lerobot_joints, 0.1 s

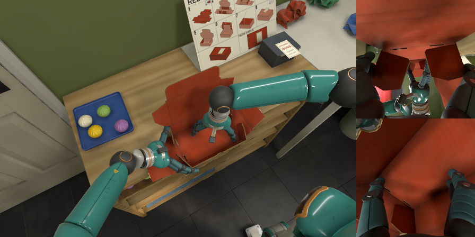R joints 92 16 -82 68 83 -78 16, 481 65 817, 0 0 -100, 57 82 0, 126, tips 0 -75 146, 12 74 147, -12 74 147. L joints 60 72 -74 91 -30 40 -15, 469 185 831, 11 -82 -56, 99 4 14, 126, tips 0 99 128, 12 -85 139, -12 -89 136. Torso joints 468. Base. Camera 217 269 1531, 46 -13 -88, -36 -93 -5
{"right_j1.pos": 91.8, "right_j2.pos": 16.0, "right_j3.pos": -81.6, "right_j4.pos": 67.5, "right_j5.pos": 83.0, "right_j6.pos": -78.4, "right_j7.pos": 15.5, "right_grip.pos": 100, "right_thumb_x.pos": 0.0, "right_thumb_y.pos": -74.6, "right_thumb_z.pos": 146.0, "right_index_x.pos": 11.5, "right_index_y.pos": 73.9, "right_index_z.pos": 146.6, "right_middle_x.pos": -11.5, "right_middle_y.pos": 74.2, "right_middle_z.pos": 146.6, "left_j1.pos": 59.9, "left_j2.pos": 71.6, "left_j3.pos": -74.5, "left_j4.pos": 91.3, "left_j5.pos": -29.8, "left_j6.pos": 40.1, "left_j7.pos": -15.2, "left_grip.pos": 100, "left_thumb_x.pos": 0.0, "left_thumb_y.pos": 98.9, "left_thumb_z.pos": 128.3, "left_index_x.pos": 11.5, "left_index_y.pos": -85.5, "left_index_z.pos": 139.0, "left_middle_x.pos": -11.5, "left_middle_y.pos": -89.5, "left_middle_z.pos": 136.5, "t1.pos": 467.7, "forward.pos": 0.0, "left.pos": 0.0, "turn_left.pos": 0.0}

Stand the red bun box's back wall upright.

{"right_j1.pos": 91.5, "right_j2.pos": 14.5, "right_j3.pos": -82.3, "right_j4.pos": 65.0, "right_j5.pos": 83.4, "right_j6.pos": -79.2, "right_j7.pos": 14.5, "right_grip.pos": 93, "right_thumb_x.pos": 0.0, "right_thumb_y.pos": -68.2, "right_thumb_z.pos": 148.5, "right_index_x.pos": 11.5, "right_index_y.pos": 62.8, "right_index_z.pos": 150.4, "right_middle_x.pos": -11.5, "right_middle_y.pos": 74.8, "right_middle_z.pos": 146.4, "left_j1.pos": 60.3, "left_j2.pos": 71.7, "left_j3.pos": -74.5, "left_j4.pos": 90.9, "left_j5.pos": -30.1, "left_j6.pos": 40.6, "left_j7.pos": -15.1, "left_grip.pos": 100, "left_thumb_x.pos": 0.0, "left_thumb_y.pos": 96.5, "left_thumb_z.pos": 129.8, "left_index_x.pos": 11.5, "left_index_y.pos": -82.5, "left_index_z.pos": 140.0, "left_middle_x.pos": -11.5, "left_middle_y.pos": -86.5, "left_middle_z.pos": 137.5, "t1.pos": 467.0, "forward.pos": 0.0, "left.pos": 0.0, "turn_left.pos": 0.0}
